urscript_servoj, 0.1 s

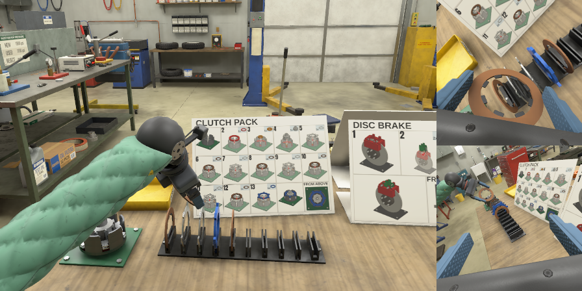R joints 61 57 -34 121 -76 48 -2, 702 -169 1122, 39 89 -22, 90 -42 -14, 110. L joints 80 73 -62 112 -103 71 -21, 789 451 990, 63 -15 -76, -70 -54 -47, 99. Torso joints 464. Base. Camera 61 390 1359, 94 -2 -35, -2 -100 -1
servoj([1.0713, 0.9911, -0.5977, 2.1176, -1.3284, 0.8309, -0.0361]) # right
rq_move(0) # right
servoj([1.4000, 1.2798, -1.0900, 1.9584, -1.7954, 1.2353, -0.3715]) # left
rq_move(25) # left
set_torso([0.464])
set_base([0.000, 0.000, 0.0000])

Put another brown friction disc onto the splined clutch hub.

servoj([1.0737, 0.9901, -0.5980, 2.1162, -1.3284, 0.8327, -0.0349]) # right
servoj([1.3774, 1.3569, -1.1027, 1.9099, -1.7336, 1.0650, -0.3617]) # left
rq_move(47) # left
set_torso([0.463])
